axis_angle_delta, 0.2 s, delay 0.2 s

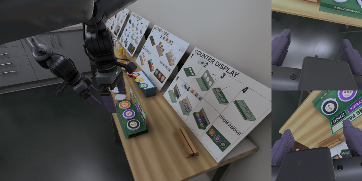R 200 -49 196, 6 -16 -99, 95 32 0, 94. L 253 143 86, 41 -29 -87, -58 -81 0, 94. Base. Camera -124 -360 558, 66 47 -59, 57 -82 -1

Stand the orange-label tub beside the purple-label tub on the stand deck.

done
